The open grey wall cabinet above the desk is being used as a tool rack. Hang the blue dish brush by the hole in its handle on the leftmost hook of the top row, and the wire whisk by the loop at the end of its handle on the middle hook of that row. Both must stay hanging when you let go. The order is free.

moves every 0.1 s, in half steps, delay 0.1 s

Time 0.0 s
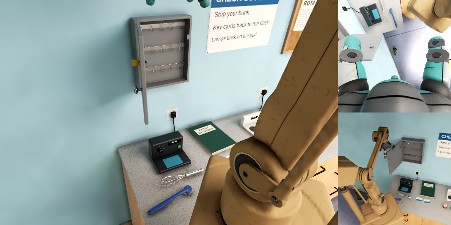C533 R511513405500600500464500407133t500420620i570540620m430540620e559488313

hold
R500502500
R500508500e500508500
R500516500e500520500
R500526500e500528500
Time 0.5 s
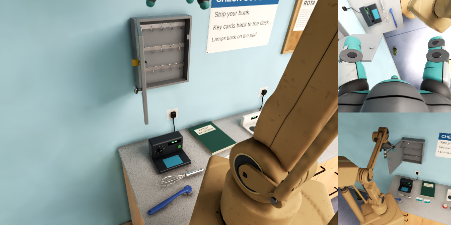C533 R511514405500600500464500407133t500420620i570540620m430540620e559489313

R500534500e500534500
R500540500e500538498
R500548500e500542498
R500550500e503542496
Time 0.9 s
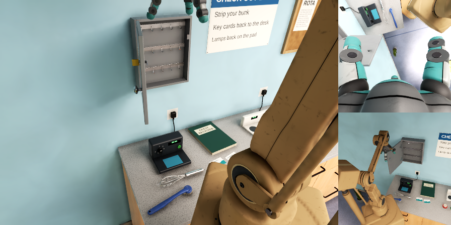C533 R511523405500600500464500407133t500420620i570540620m430540620e559496313

R500542500e500542498
R500540500e500542500
R500542500e500542498
R500542498e500542498
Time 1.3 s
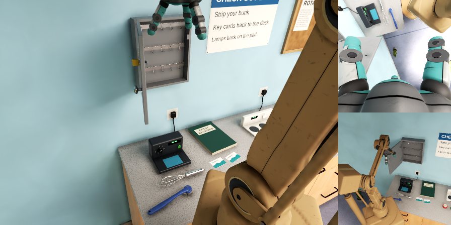C533 R511533405500600500464500407133t500420620i570540620m430540620e559505312

R500542498e500542498
R502540500e500542500
R502540500e500542500
R500540500e500542500
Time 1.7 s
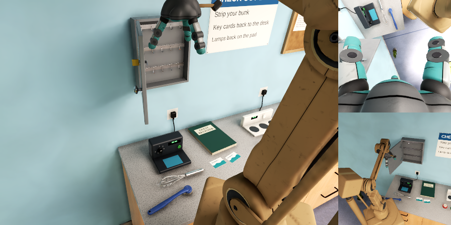C533 R511542405500600500465500407133t500420620i570540620m430540620e559515312

R500542500e500542500
R500544500e500542500
R500540500e500542500
R500540500e500542500
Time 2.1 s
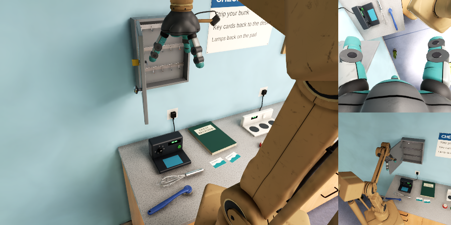C533 R511551405500600500464500407133t500420620i570540620m430540620e559524312

R500540500e500542500
R500540500e500542500
R500540500e500542500
R500540500e500542500
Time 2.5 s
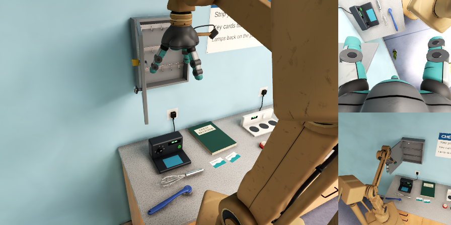C533 R511560405500600500464500407133t500420620i570540620m430540620e559533312

R500542500e500542500
R500544500e500542500
R500542500e500542500
R500540500e500542500
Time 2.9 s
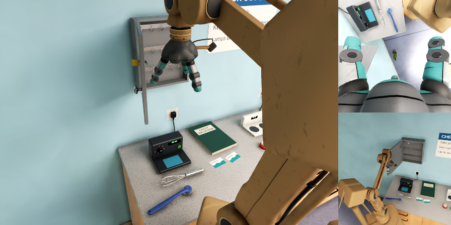C533 R511570405500600500464500407133t500420620i570540620m430540620e559542312

R500540500e500542500
R500540500e500542500
R502536500e500542502
R502528500e497540504
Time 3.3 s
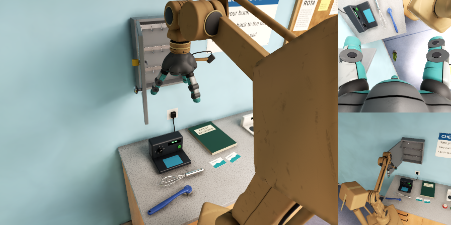C533 R511579405500600500465500407133t500420620i570540620m430540620e559552312

R500518500e500528502
R500510500
R500504500
hold
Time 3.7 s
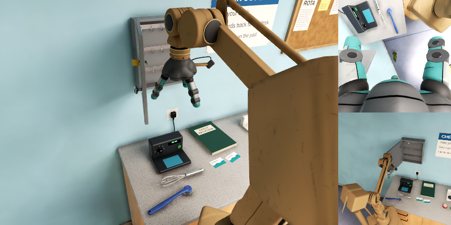C533 R511582405500600500465500407133t500420620i570540620m430540620e559558313

hold
hold
R507502497500508500500t500503500i497498500m503498500
R515504497500518500500t500507500i494497500m506497500
R525508495498530498500t500510500i492495500m508495500
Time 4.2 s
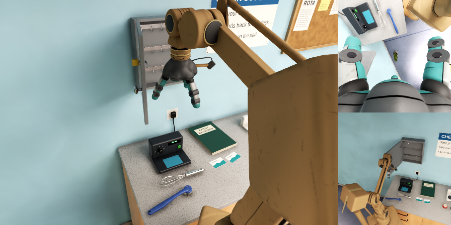C533 R512582404500600500461500408133t500421620i568539620m432539620e559557312

R534514494498542498500t500511499i491495499m509495499
R542518492498554498500t500511499i491495499m509495499
R549520491497560495500t500511499i491495499m509495499
R549520491497562495500t500511500i491495500m509495500
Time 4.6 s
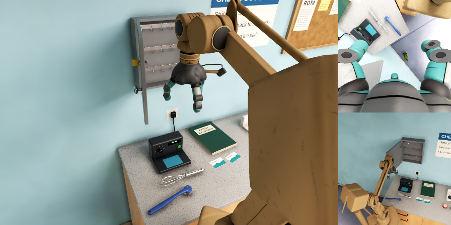C533 R520586403501600498431500427110t500435619i557533620m443533620e560558308

R531514496499542496500t500511500i490494500m510494500
R513506498500516498500t500512500i490494500m510494500
Rt500512500i490494500m510494500
Rt500512500i490494500m510494500
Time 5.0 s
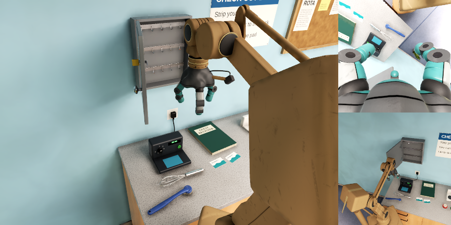C533 R525588402502600497415500447085t500448619i546527620m454527620e560559305

Rt500502500i497498500m503498500
Rt500510498i487492497m513492497
Rt500502500i498499500m502499500
Rt500503500i497498500m503498500
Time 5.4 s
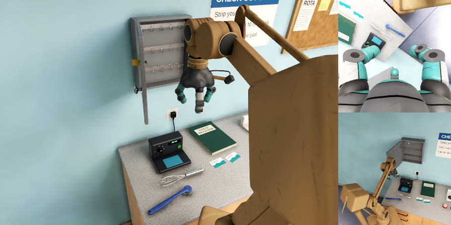C533 R525588402503600497415501447065t500458619i537521619m463521619e560559305

R500502500t500506499i492496498m508496498
R499512508500496500500t500500501i500500501m500500501
R497528516500490500500
R495550526500484500500t500497501i503502501m497502501
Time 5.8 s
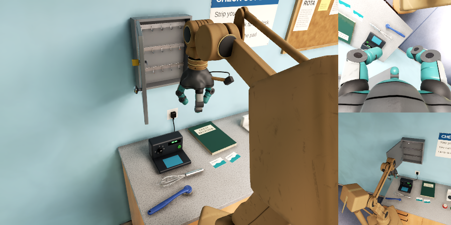C533 R525590403503600497417501445057t500461619i534519619m466519619e560559305

R494574533500478500500
R493596537498470502500
R493610537498466502500
R492618533498464500500
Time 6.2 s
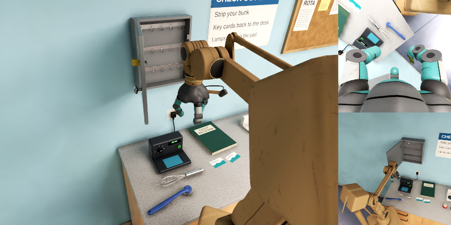C533 R524608410502600496429499430062t500458620i536521619m464521619e558558309

R491620525496462499500
R490620519490460498500
R491620515489460496500
R488622512486460497500
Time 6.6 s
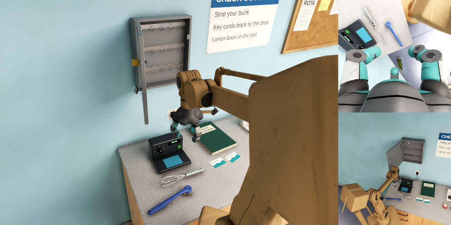C533 R522635415505600492452495412063t500458620i536521619m464521619e555557318

R486622508484458497500
R485622505484458497500
R481620503484458499500
R480620500484458499500
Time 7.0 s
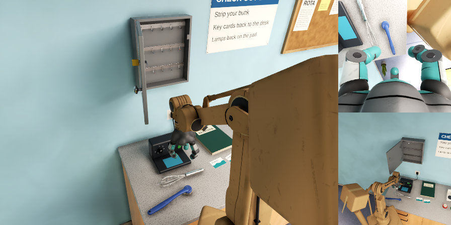C533 R519663417511598483482485403063t500458620i536521619m464521619e548558338

R478620498484458499500
R474620495482460499500
R473616493482464499500
R473602493486470499500
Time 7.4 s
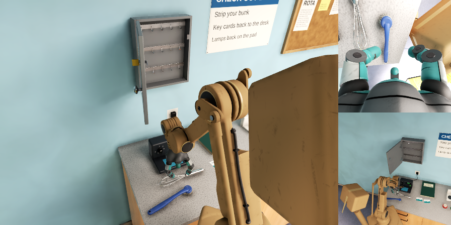C533 R514690416519595475513472405063t500458620i536521619m464521619e536566362

R477586494488478498500
R483562493492488499500
R489540496496496499500
R494518497498498500500
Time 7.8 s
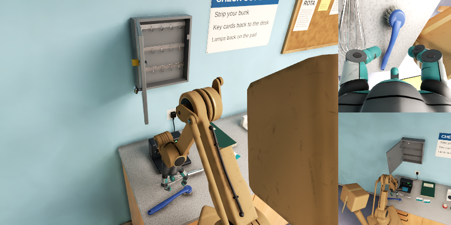C533 R509707415524592470525464410063t500458620i536521619m464521619e525579377

hold
hold
hold
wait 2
R503506496
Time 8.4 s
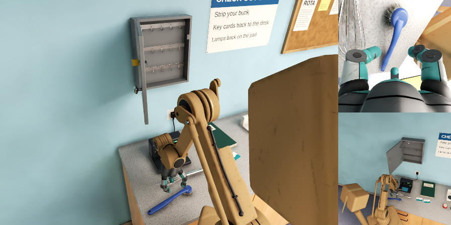C533 R509708414524592470526464410063t500458620i536521619m464521619e523581379

R505514495
R508526489
R511534486500502498500
R511538486
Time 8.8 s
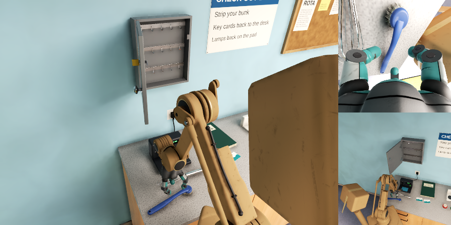C533 R510711413524592470526464410063t500458620i536521619m464521619e523583381

R508536489
R508532491
R507526495
R505518497
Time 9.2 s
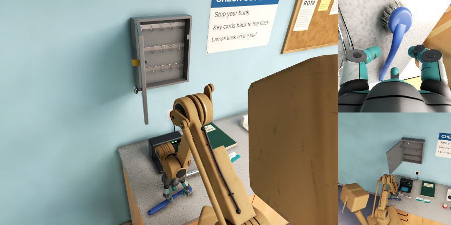C533 R512719410524592470525464410063t500458620i536521619m464521619e520588385

R502512498
hold
hold
hold
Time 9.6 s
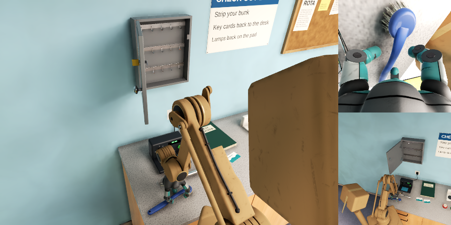C533 R512722410524592470525464410063t500458620i536521619m464521619e520591387

Rt500515501i493496502m507496502
Rt500512504
Rt500512503i493496502m507496502
Rt500512501i491495500m509495500
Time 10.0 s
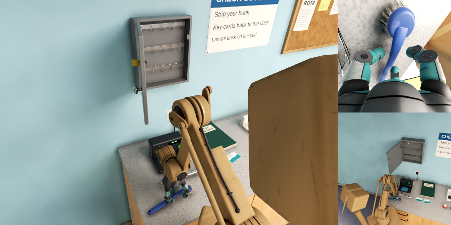C533 R512722410524592470525464410050t500468622i532518621m468518621e520591387

Rt500512500i490494498m510495499
Rt500513498m511494497
Rt500515495m509495496
Rt500516493m510494495
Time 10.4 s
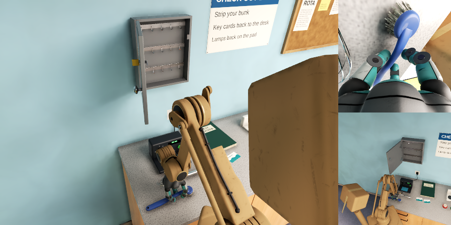C533 R512722410524592470525464410027t500481623i523513620m477513621e520591387

Rt500516492i498499499m510494494
Rt500518489i496498498
Rt500520486i495497498m506496496
Ri494497497m502499498
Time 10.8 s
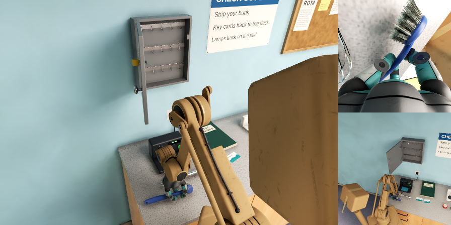C533 R512722410524592470525464410015t500493618i522513620m482510618e520591387

Ri493496497m498501500
R500490500e500490500
R500472500e500472500
R500458498e500458500
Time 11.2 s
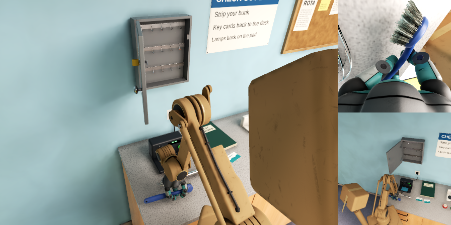C533 R512721410524592470525464410014t500497616i522513620m480511618e520590387

R500450498e502452498
R500452500e503454496
R500462500e500462502
R502476500e499476504
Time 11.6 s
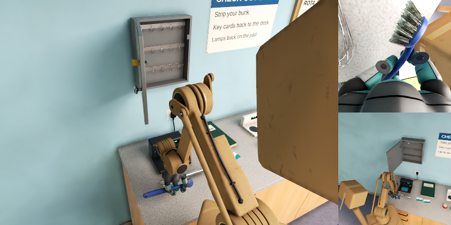C533 R512711410524592470525464410014t500497615i522513620m480512618e520580387

hold
R500498500
hold
hold
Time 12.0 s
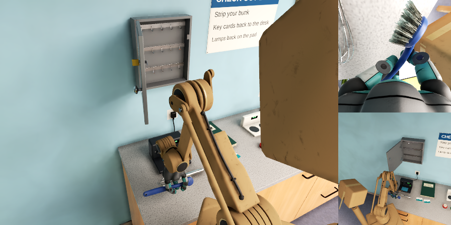C533 R512709410524592470525464410014t500497615i522513620m480512618e520577387

hold
R503486505500502502500
R508468512500506502500
R516446521499512506500
R522426533498518510500
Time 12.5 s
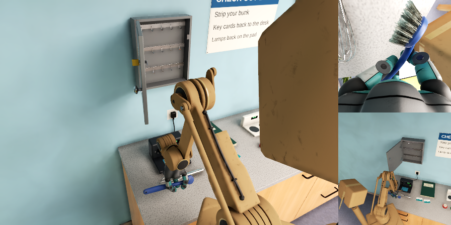C533 R513706411523592469523464410014t500497615i522513620m480512618e522574386

R527408544497526518500
R529396550498532524500
R529390552499536528500
R527390554498536530500
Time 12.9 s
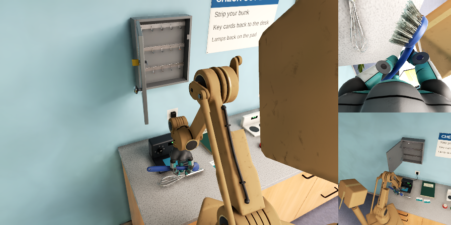C533 R518686420505593465511464407014t500497615i522513620m480512618e536562377

R524390557498536530500
R519392561498534530500
R515392562500532531500
R509390563500530533500
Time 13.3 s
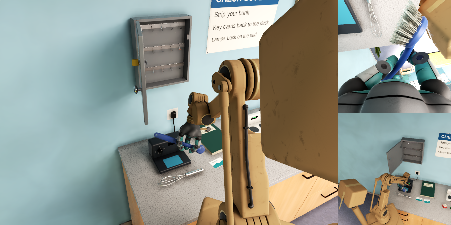C533 R523662433475591466494464407014t500497615i522512620m480512618e547554367

R501390561500528533500
R495392562500524533500
R486392563500522533500
R478394563500520533500
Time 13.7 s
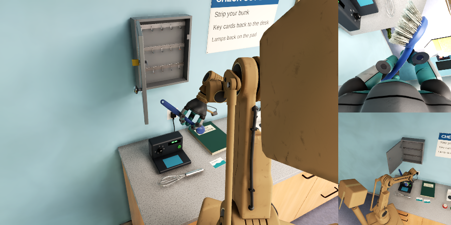C533 R524638446449582474484461409014t500497615i522512620m480512618e552552363

R470396562500518533500
R460398560498514532500
R450400560498512534500
R442406560498510534500
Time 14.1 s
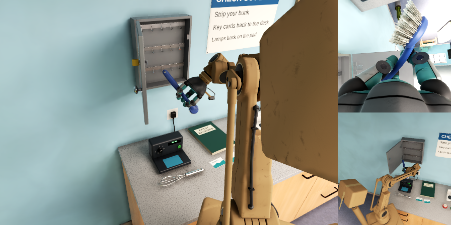C533 R518615460429568482482457412014t500497615i522512620m480512618e554553365

R436410559496506534500
R428416560496504534500
R421424563494504533500
R419430562495500529500
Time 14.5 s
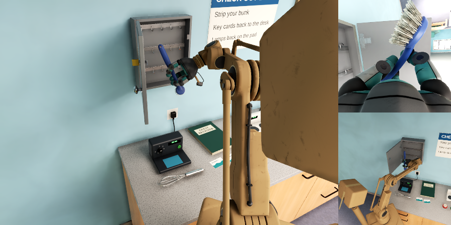C533 R505596473414549484488451414014t500497615i522512620m480512618e552558373

R424444559496498524500
R431458552497498518500
R450472540498498512500
R467482524499498506500
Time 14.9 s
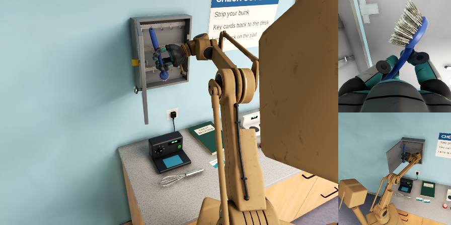C533 R489583486408533481498447415014t500497615i521512620m480512618e548569387

R486492512500498502500
R495498503
hold
hold
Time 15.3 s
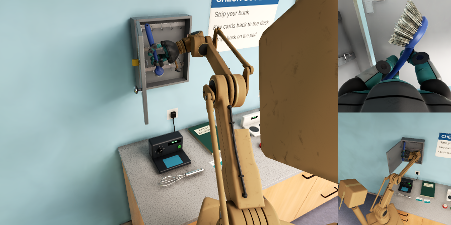C533 R485581489407531480500446416014t500497615i521512620m480512618e546574393

hold
R500500500e500488498
Re500478498
Re501470496
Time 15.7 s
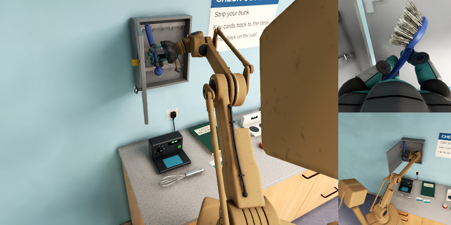C533 R484581490407531480500446416014t500497615i521512620m480512618e546574392

Re501466496
Re500462498
Re500462498
Re500464500
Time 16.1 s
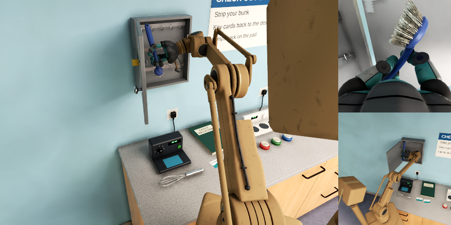C533 R484581490407531480501446416013t500497615i521512620m480512618e546566392

Re500466500
Re500472500
Re500480500
R500498498
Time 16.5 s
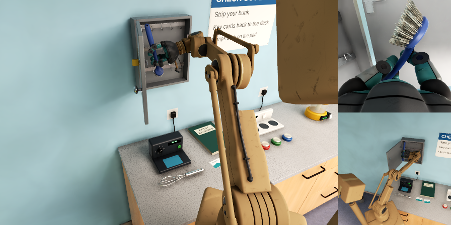C533 R484581490407531480501446416013t500497615i521512620m479512618e546559392

hold
hold
hold
R500498500
hold
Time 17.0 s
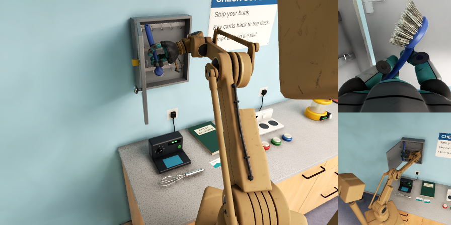C533 R484581489407531480500446416013t500497615i521512620m479512618e546558392

hold
R498498498496498499500
R496496497492494501500
R492496499486490499500
R489498502482490499500
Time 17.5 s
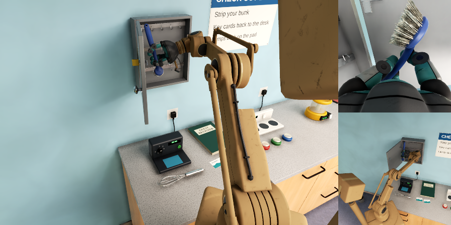C533 R484581489407530477502444417013t500497615i521512620m479512618e546559393

R489502504486492499500
R490506508492494501500
R494510511
R496512511
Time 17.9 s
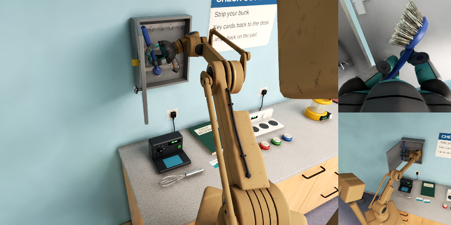C533 R482581490409528468507436424013t500497615i521512620m479512618e544567399

R496510511502502498500
R496508509
R498508510504502499500
R498510510504502499500
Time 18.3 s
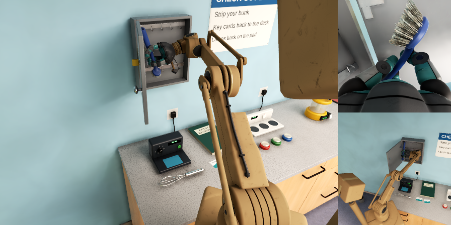C533 R481584493409529469506436423013t500497615i521512620m479512618e543571402

R498510510506502499500
R498508510506502499500
R498508512508502499500
R497510516512502500500
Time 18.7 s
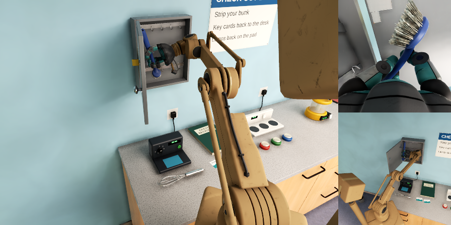C533 R480586495409531471505439421013t500497615i521512620m479512618e543573403

R497510518514504501500
R495510515514504501500
R495510515514502501500
R495510517516502503500
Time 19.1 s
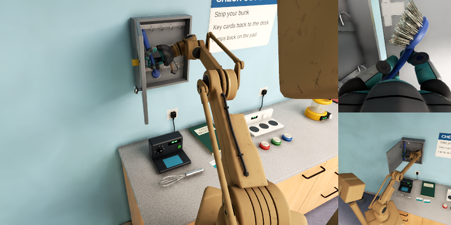C533 R479588499409533476503447415013t500497615i521512620m479512618e543575404

R494510519515504505500
R495508517515504505500
R493508517516502503500
R493508517514502503500
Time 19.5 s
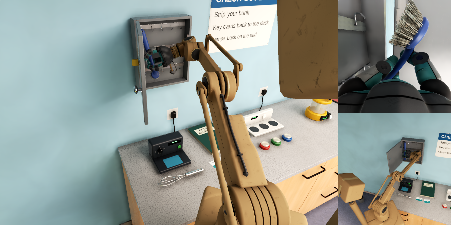C533 R478591503407533482503457410013t500497615i521512620m479512618e542577405

R495506513512502502500
R499504508508502501500
R500500502
hold
